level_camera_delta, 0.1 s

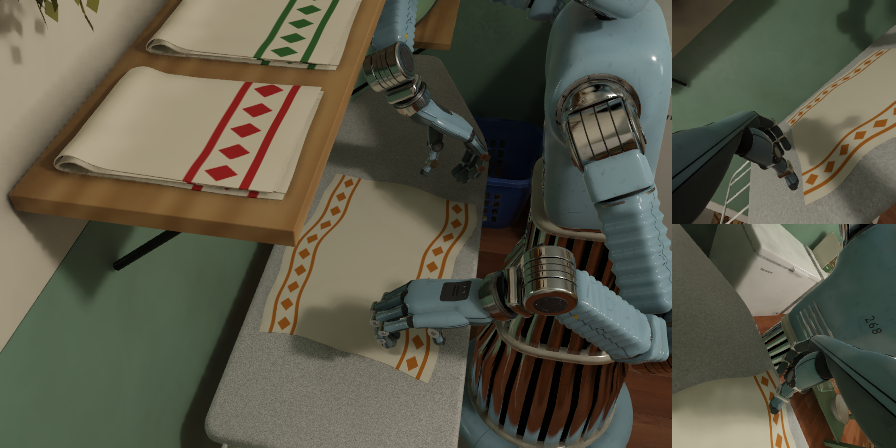R 161 855 1026, -25 94 -25, 94 30 19, 48, tips 16 57 128, 25 121 127, 6 121 127, -11 122 122, -27 125 106. L 85 864 661, -2 100 1, 96 2 -29, 48, tips 16 -57 128, 25 -121 127, 7 -121 127, -11 -122 122, -28 -125 106. Camera 1832, -3 69 72, 100 4 0

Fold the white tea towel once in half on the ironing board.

R512509498503515493499t500500500i500500500m500499500r500500500l500500500 L503508499500500500501t500500500m500500500r500500500l500500500
